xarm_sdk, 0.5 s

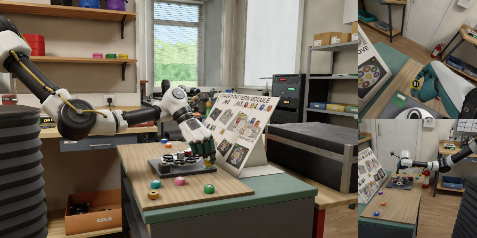R 448 -627 75, 28 -13 -95, -41 -91 0, 14, tips 15 26 124, 15 66 125, 7 44 63, -10 42 56, -22 42 51. Base. Camera -216 -1093 317, 74 66 -14, 67 -74 1
arm.set_servo_cartesian([447.6, -626.8, 74.5, -179.8, -18.1, -24.3])
arm.set_gripper_position(127)
arm.move_thumb(14.9, 26.1, 124.1)
arm.move_index(14.8, 66.4, 125.1)
arm.move_middle(6.7, 44.5, 63.2)
arm.move_ring(-9.7, 41.7, 56.3)
arm.move_little(-21.8, 41.7, 51.4)
base.move(0.0, 0.0, 0.0)

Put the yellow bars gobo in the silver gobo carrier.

arm.set_servo_cartesian([481.2, -549.2, 90.5, -180.2, -17.8, -46.2])
arm.set_gripper_position(1)
arm.move_thumb(15.5, 35.1, 122.0)
arm.move_index(16.8, 57.4, 123.1)
arm.move_middle(6.7, 44.7, 63.0)
arm.move_ring(-10.7, 43.7, 55.3)
arm.move_little(-21.4, 41.6, 51.6)
base.move(0.0, 0.1, 0.0)
